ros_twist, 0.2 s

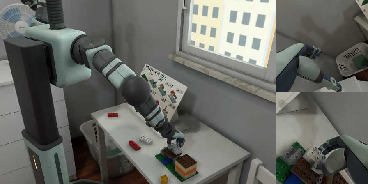R 280 -466 69, 2 0 -100, 96 -28 2, 28, tips 12 16 104, 18 57 105, 3 57 104, -9 36 47. L 277 388 466, 0 0 -100, -100 0 0, 81, tips 13 10 103, 18 -89 104, 3 -90 105, -11 -90 102. Base. Camera -512 -960 792, 67 60 -43, 67 -75 -1

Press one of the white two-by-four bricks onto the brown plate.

right_twist: {linear: {x: 0.001, y: -0.001, z: 0.006}, angular: {x: 0.00, y: 0.00, z: 0.00}}
right_gripper: {position: 0.028}
right_thumb: {thumb_x: 0.002, thumb_y: -0.005, thumb_z: -0.002}
right_index: {index_x: 0.001, index_y: 0.005, index_z: 0.001}
right_middle: {middle_x: -0.002, middle_y: 0.008, middle_z: 0.001}
right_ring: {ring_x: 0.000, ring_y: 0.000, ring_z: 0.000}
left_twist: {linear: {x: 0.003, y: -0.003, z: 0.000}, angular: {x: 0.01, y: 0.01, z: 0.00}}
left_gripper: {position: 0.081}
left_thumb: {thumb_x: 0.000, thumb_y: 0.000, thumb_z: 0.000}
left_index: {index_x: 0.000, index_y: 0.000, index_z: 0.000}
left_middle: {middle_x: 0.000, middle_y: 0.000, middle_z: 0.000}
left_ring: {ring_x: 0.000, ring_y: 0.000, ring_z: 0.000}
cmd_vel: {linear: {x: 0.000, y: 0.000}, angular: {z: 0.00}}
